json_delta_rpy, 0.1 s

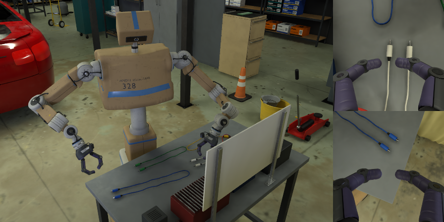R 383 -312 101, 47 39 -79, 64 -77 0, 22, tips 0 -19 130, 0 19 131. L 402 253 52, 11 -51 -85, -98 -18 -3, 22, tips 0 19 131, 0 -19 131. Base. Camera 1568 -352 1054, -83 29 -48, 33 94 -1

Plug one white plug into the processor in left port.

{"left": {"position": {"x": 0.1, "y": -0.7, "z": -5.9}, "rotation": {"roll": -0.1, "pitch": 0.2, "yaw": -1.5}}}
